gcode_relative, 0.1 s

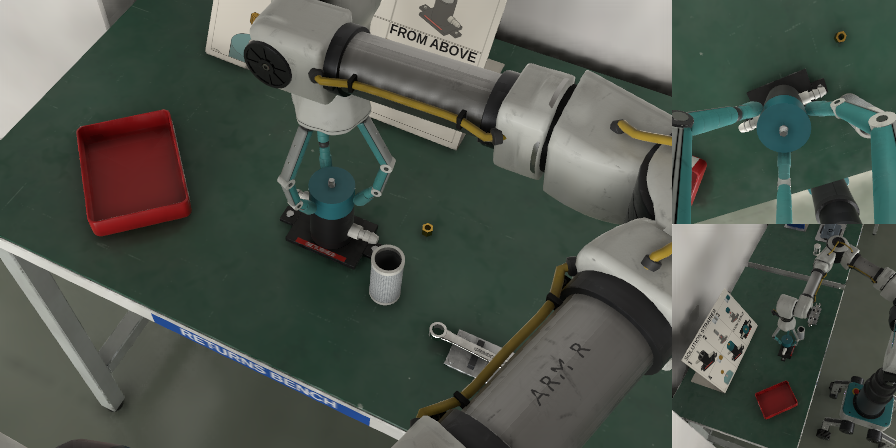R 532 4 98, 0 0 -100, -78 -62 0, 53, tips 0 -33 200, 28 17 200, -28 17 200. Base. Camera 39 -253 845, 50 26 -83, 45 -89 0

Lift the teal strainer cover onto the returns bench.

G91 G1 X0.0 Y0.0 Z0.0 A0.0 B0.0 C0.0 S35.3
M100 (thumb) 0.0 5.0 -0.9
M100 (index) -5.0 -3.1 -0.8
M100 (middle) 4.3 -3.1 -1.2
